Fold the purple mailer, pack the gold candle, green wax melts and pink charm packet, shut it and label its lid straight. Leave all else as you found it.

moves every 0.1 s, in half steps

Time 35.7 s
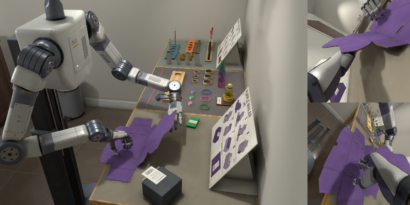C531 R451724511524597494549494587040t515519624i521575626m504574625r488575622l473577609e357671460 L518722548522587456534535587030t555396574i527356597m505346602r482355598l460378585e448672622

R504500433509532516500
R504500433508532513500
R502500432508532513500
R504502433507532514500 L500500500
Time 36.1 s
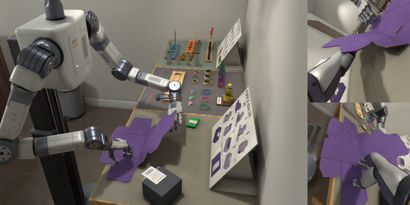C531 R451724497512599497568494573040t515519624i521574626m504574625r488575622l473577609e353668457 L518722548522587456534535587030t556396574i527356597m505346602r482355598l460378585e448672622

R504502433507532514500
R502504436507530512500e491496503
R502506439507530512500
R503514456504522508500
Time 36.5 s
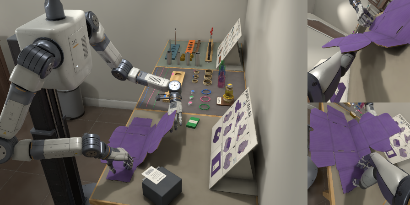C531 R452725483503600501583497556040t515519624i521574626m504574625r488575622l473577609e352667457 L518722548522587456534535587030t556396574i527356597m505346602r482355598l460378585e448672623

R502524482502508504500
R499530497
R500530500
R500522500
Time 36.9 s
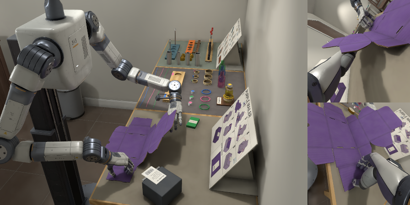C531 R452728482502600501584498554041t515518624i521574626m504574625r488575622l473577609e352668457 L518722548522587456534535587030t556396574i527356597m505346602r482355598l460378585e448672623

hold
R498522499500500500500t500502501
hold
hold
Rt500503501
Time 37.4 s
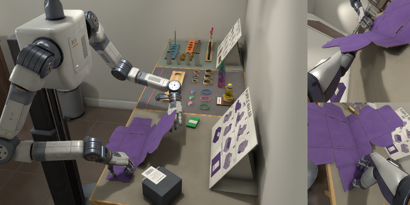C531 R452728482501600500584499554041t515518624i521574625m504574625r488575622l473577609e353668458 L518722548522587456534535587030t556396574i527356597m505346602r482355598l460378585e448672622

hold
Rt500503501 L505502496
Ri499501500
Rt500503501
hold
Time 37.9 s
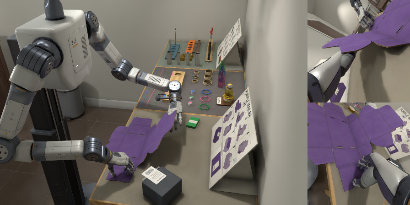C531 R452728482500600500584500554041t515519625i520575625m504574625r488575622l473577609e353668458 L518722548522587456534535587030t556396574i527356597m505346602r482355598l460378585e448672622

Rt500503500
Ri501500500 L495498497500502500500
Rt500504500 L476486489499504497500
L455476485499506494500
Rt499504500 L444476487498506496500t499500500
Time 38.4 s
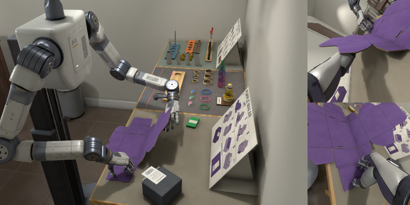C531 R452728482500600500584500554041t516518625i521575625m504574625r488575622l473577609e353668458 L513719546523586455537534586030t555396574i527356597m505346602r482355598l460378585e444672625

L442480493498504499500
L441486499500502500500
Rt499504500 L440492501t501500500
L439498498t502500500
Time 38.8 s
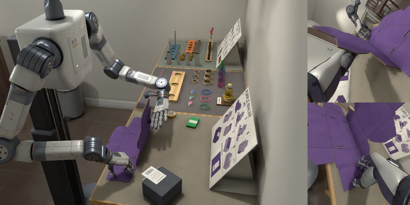C531 R452728482500600500584500554041t515519625i521575625m504574625r488575622l473577609e353668458 L502716546523586455539534585030t554396574i527356597m505346602r482355598l460378585e435673631

Rt499505499i500499500 L439504491
L442510483t501500500
Ri499499500 L443514474t502501500
L447518467t503501500
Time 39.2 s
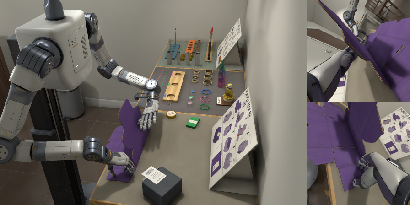C531 R452728482501600500584499554041t515518624i521574625m504574625r488575622l473577609e353668458 L489717544523586455539535585029t554396575i527356597m505346602r482355598l460378585e426674634

Rm500501500 L451520462
L457522457
Rt500506500 L462522453
L463524451t503501500
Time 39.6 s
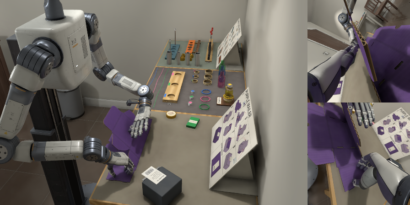C531 R452729482501600500584499554041t514518624i521574625m504575625r488575622l473577609e353668458 L477721535523586454539535585030t555396575i527356597m505346602r482355598l460378585e420676630

L470522458
L484514477
Rt501507501i500499500 L497508498t504502500
L503504507
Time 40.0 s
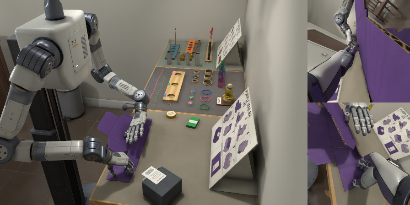C531 R452728482501600500584499554041t515518624i521574625m504575625r488575622l473577609e353668458 L473724530523586454539535585029t554395574i527356597m505346602r482355598l460378585e418677627

L503504509t505502500
L505504511
Ri500501500 L505504511t504502500
Rt500506499 L504502508t506502501
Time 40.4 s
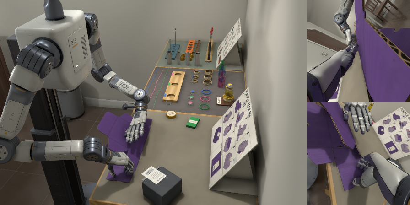C531 R452728482500600500584500554039t515520625i521574625m504575625r488575622l473577609e353668458 L473724532523586454539535585029t554395574i527356597m505346602r482355598l460378585e418677629

L504502508
L504502508t505502501
Rt500505499 L504502508t506503501
L506502509
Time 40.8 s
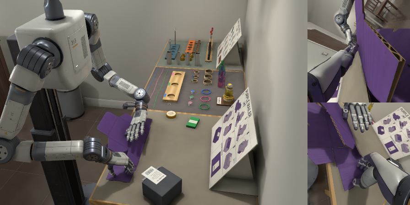C531 R452728482501600500584500554040t515519624i521574625m504575625r488575622l473577609e353668458 L473724534523586454539535585029t555395574i527356597m505346602r482355598l460378585e418676630

L505502511t506503501
Rt500506500i501500500 L503502509t506503501
L504502508
L504502508t506503500
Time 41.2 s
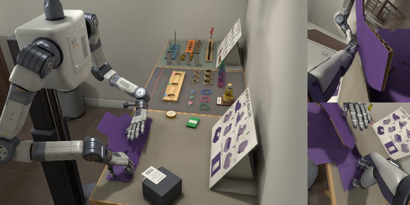C531 R452729482501600500584499554040t515519624i521574625m504575625r488575622l473577609e353668457 L474724536523586455538535585030t556396574i527356597m505346602r482355598l460378585e418676631

L504502508t506503500
Rt499506500 L504502508
L504502508t505502501
L504502508t505502501
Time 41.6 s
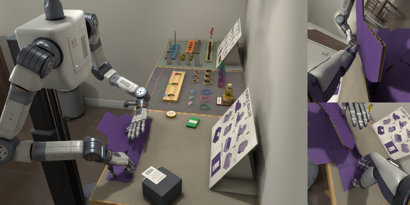C531 R452728482501600500584499554040t515519624i521574625m504575625r488575622l473577609e353668458 L474724538523586455539535585030t557397574i527356597m505346602r482355598l460378585e418675633

L504502508
L503504509
Ri499500500 L503504509t504502500
L504502508
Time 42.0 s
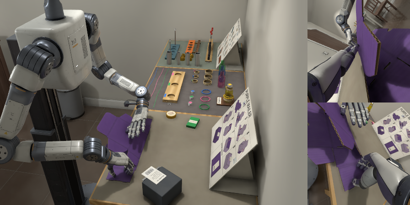C531 R452728482501600500584500554040t515519624i521574625m504575625r488575622l473577609e353668458 L475724539523586455539535585030t556396574i527356597m505346602r482355598l460378585e417675634

L504502508
Ri500501501 L504502508t504502501
Rt499506501 L503502507
L503502507
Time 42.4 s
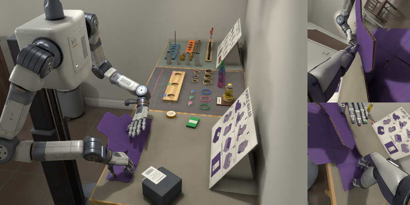C531 R452728482501600500584499554040t515519624i521574626m504575625r488575622l473577609e353668458 L475724542523586455539535585030t556396574i527356597m505346602r482355598l460378585e417674635

L504502508
Ri500501500 L504504508t504502500
L504504508
Rt500506499 L504502508
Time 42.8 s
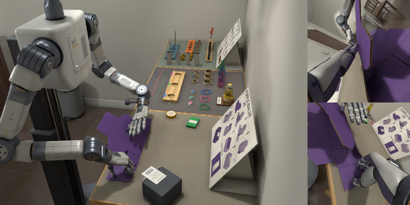C531 R452728482500600500584500554040t515520625i521575626m504575625r488575622l473577609e353668458 L475724543523586454539535585030t556396574i527356597m505346602r482355598l460378585e417674636

Ri500500499 L504502508t503502501
L504502508
L504502508t505502501
L504502508t505502500
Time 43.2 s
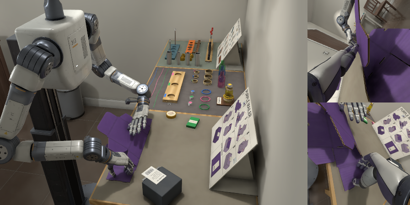C531 R452728482500600500584500554040t515520625i521575625m504575625r488575622l473577609e353668458 L476724545523586454539535585030t555396575i527356597m505346602r482355598l460378585e417673637

Rt500505499 L504502508
L504502508t503501500
L504502508t502501500
L504502508
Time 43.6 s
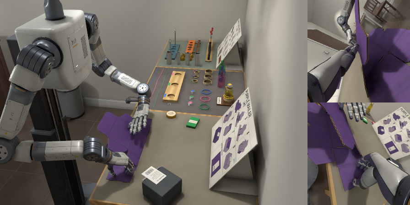C531 R452729482500600500584500554040t515519624i521574625m504574625r488575622l473577609e353668458 L476724547523586455539535585030t556396574i527356597m505346602r482355598l460378585e417672638

Ri500500501 L504502508
L504502508t502501501
Rt500504500 L504502508t503501501
Rt500507500i500498500m500498500 L504502508
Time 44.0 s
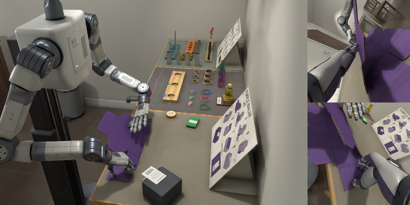C531 R452728482501600500584499554040t515519624i521574626m504575625r488575622l473577609e353668457 L477724549523586455539535585029t554396574i527356597m505346602r482355598l460378585e417672639

Rt500506500 L509498504
Rt500505500i500499500m500499500 L526484498t504502500
Rt500504500 L543472493t504502500
Rt500503500 L553470489
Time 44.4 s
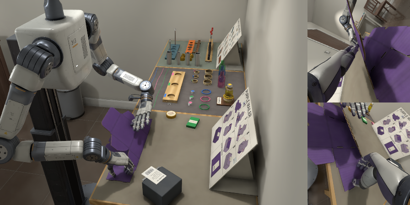C531 R452728482501600500584499554040t515519624i521573626m504573625r488575622l473577609e353668457 L481721549523586455539535585030t556397575i527356597m505346602r482355598l460378585e420672639

L555474486
Rt500503500i500501500m500501500 L556480484
Rt500503500i500501500 L558486486
L559494487t499500500
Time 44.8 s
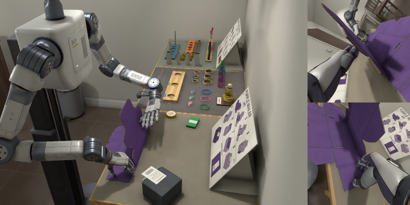C531 R452728482501600500584499554040t515518624i521573625m504574625r488575622l473577609e353668458 L491716547523586454539535585031t558397575i527356597m505346602r482355598l460378585e430672635

L561500488t498499500
Rt500505500i500499500m500499500 L562506490
Rt500506500 L559510494
L559514494
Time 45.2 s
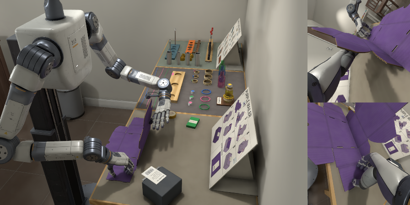C531 R452729482501600500584499554040t515518624i521573625m504573625r488575622l473577609e353668458 L505717545523586454539535585030t556397575i527356597m505346602r482355598l460378585e440672629

L554514495
Rt500505500 L533510498
Rt500504500 L511504498
hold
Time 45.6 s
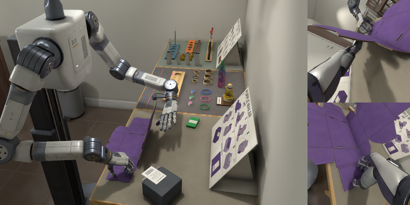C531 R452729482501600500584499554040t515518624i521573625m504573625r488575622l473577609e353668458 L512718544523586454539535585030t556396575i527356597m505346602r482355598l460378585e445672625

hold
L478494504
Rm500501500 L454486508
Rt500504500 L440486508
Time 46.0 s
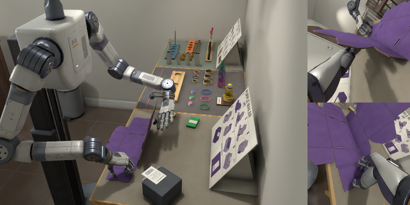C531 R452729482501600500584499554040t515518624i521573625m504573625r488575622l473577609e353668458 L507717545523586455539535585030t556396575i527356597m505346602r482355598l460378585e441672629

L437492504
Rt500505500 L439500498
Rm500499500 L441504492
Rt500506500 L442510483
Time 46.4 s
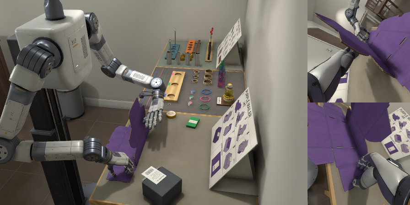C531 R452729482501600500584499554040t515518624i521573625m504574625r488575622l473577609e353668458 L494716546523586455539534585030t555396575i527356597m505346602r482355598l460378585e431673634

L445514475
L446518469t500500499
Rt500505500 L452520463
L457520460t500499499
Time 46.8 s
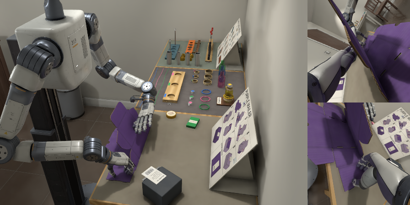C531 R452729482501600500584499554040t515518624i521573625m504573625r488575622l473577609e353668458 L482719540523586454539535585029t554396574i527356597m505346602r482355598l460378585e423674634

Rt500504500 L459522456t503500500
Rm500501500 L463524451t502500500
L466524453t502501500
L481514471
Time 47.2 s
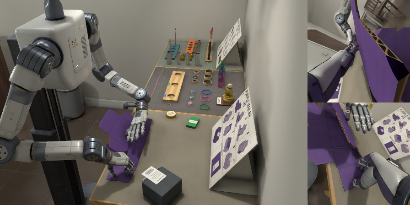C531 R452729482501600500584499554040t515518624i521573625m504574625r488575622l473577609e353668458 L473723531523586454539535585029t554395574i527356597m505346602r482355598l460378585e419677629

L495506489
Lt505502501
Rt500505500m500499500 Lt504502501
L503504499t504502501
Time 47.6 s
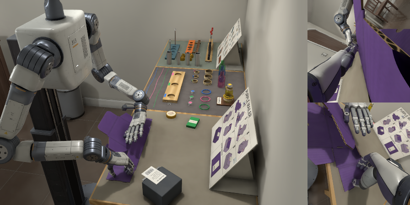C531 R452729482501600500584499554040t515518624i521573625m504574625r488575622l473577609e353668458 L472724529523586454539535585028t553395574i527356597m505346602r482355598l460378585e419677628

L506506502t505502501
L512510503
L517512504t506503501
L517512504
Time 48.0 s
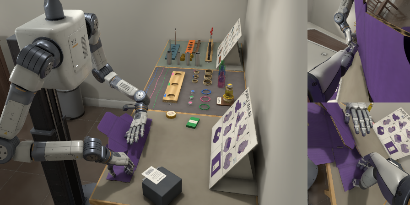C531 R452729482501600500584499554040t515518624i521573625m504573625r488575622l473577609e353668458 L474725530522586454539535585029t554395574i527356597m505346602r482355598l460378585e420677628

Rt500504500 L516512506t503502502
L516512506t505503502
Rm500501500 L516512506
L516512506
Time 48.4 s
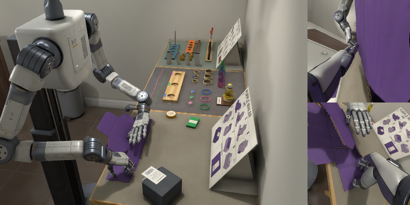C531 R452729482501600500584499554040t515518624i521573625m504573625r488575622l473577609e353668458 L476727531522586454539535585029t555395574i527356597m505346602r482355598l460378585e421677627

L516514506t506504502
L516514506
Rt500505500m500499500 L514512504
L514512504
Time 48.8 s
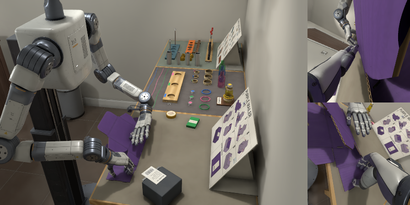C531 R452729482501600500584499554040t515518624i521573625m504574625r488575622l473577609e353668458 L479728532522586454538535585029t554396574i527356597m505346602r482355598l460378585e423677627

L516514506t505503502
L516514506
L516514506
L514514504t507503501
